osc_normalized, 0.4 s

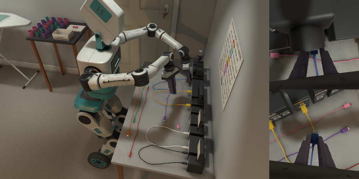R 533 11 138, 25 -16 -96, -56 -83 0, 19. L 645 280 48, 30 0 -96, 0 -100 0, 29. Base. Camera 538 -1108 1159, -18 72 -68, 97 22 -2

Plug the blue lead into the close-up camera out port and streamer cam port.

[0.000, 0.000, 0.000, 0.000, 0.000, 0.000, 1.00, -0.073, -0.001, 0.192, 0.000, 0.000, 0.042, 0.60, 0.000, 0.000, 0.000]
